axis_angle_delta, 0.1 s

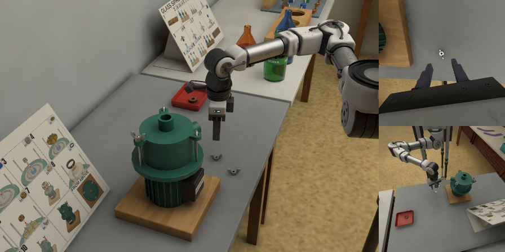R 630 -79 111, 1 -1 -100, 30 -95 1, 46. Base. Camera 296 899 845, 33 -75 -57, -92 -39 -1

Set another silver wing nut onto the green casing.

position: 0.0 0.1 -4.2; rotation: 0.01 0.01 1.00 2.7
